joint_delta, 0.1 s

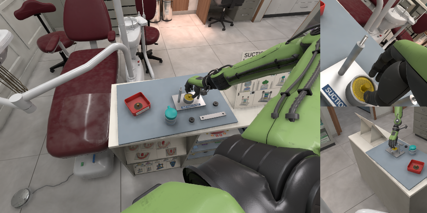R joints -49 106 104 -13 106, 455 -437 84, 7 1 -100, 100 2 7, 28, tips 14 26 124, 21 69 126, 4 68 126, -13 68 121. Torso joints 708. Base. Camera 113 -38 653, 50 -30 -81, -52 -86 0

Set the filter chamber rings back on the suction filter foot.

R499499500500499501t501499501m500500500 T528 B500500500
